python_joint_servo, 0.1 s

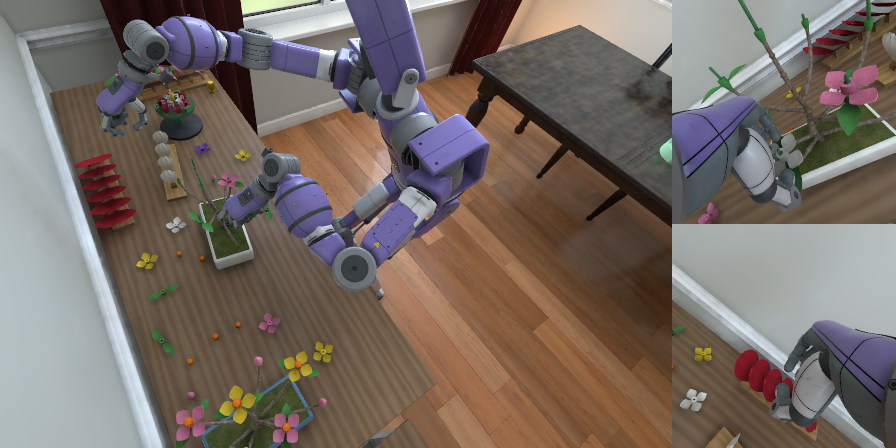R joints 124 37 -69 61 75 -71 8, 712 -234 294, 5 1 -100, 96 26 5, 9, tips 17 30 106, 17 65 108, 6 43 74, -10 40 66. L joints 97 26 -70 115 36 -96 80, 519 3 134, 1 -9 -100, -100 -5 0, 26, tips 16 -19 107, 16 -76 107, 7 -43 74, -10 -40 66. Torso joints 362. Base. Camera 594 555 923, -32 -46 -83, -90 43 11
right.servo_j([2.157, 0.640, -1.199, 1.065, 1.306, -1.241, 0.138])
right.gripper.move(0.009)
right.move_thumb(0.017, 0.030, 0.106)
right.move_index(0.017, 0.065, 0.108)
right.move_middle(0.006, 0.043, 0.074)
right.move_ring(-0.010, 0.040, 0.066)
left.servo_j([1.692, 0.448, -1.225, 1.999, 0.634, -1.681, 1.393])
left.gripper.move(0.026)
left.move_thumb(0.016, -0.019, 0.107)
left.move_index(0.016, -0.076, 0.107)
left.move_middle(0.007, -0.043, 0.074)
left.move_ring(-0.010, -0.040, 0.066)
torso.move(0.362)
base.move(0.000, 0.000, 0.000)

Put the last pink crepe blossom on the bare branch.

right.servo_j([2.157, 0.640, -1.199, 1.066, 1.306, -1.241, 0.138])
right.move_index(0.017, 0.064, 0.108)
right.move_ring(-0.010, 0.040, 0.065)
left.servo_j([1.719, 0.450, -1.195, 2.010, 0.674, -1.702, 1.368])
left.move_thumb(0.016, -0.018, 0.107)
left.move_index(0.016, -0.076, 0.108)
left.move_middle(0.007, -0.043, 0.075)
